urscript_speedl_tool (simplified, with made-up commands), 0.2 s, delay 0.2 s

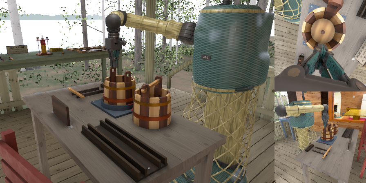R -130 254 1238, -1 100 1, -78 0 -62, 0. Base. Camera 1271, 0 32 95, 100 -1 0

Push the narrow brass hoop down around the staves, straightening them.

speedl(in_tool([-0.034, -0.003, -0.002, 0.00, 0.00, 0.00]), a=5)
rq_move(255)
set_base([0.000, 0.000, 0.00])
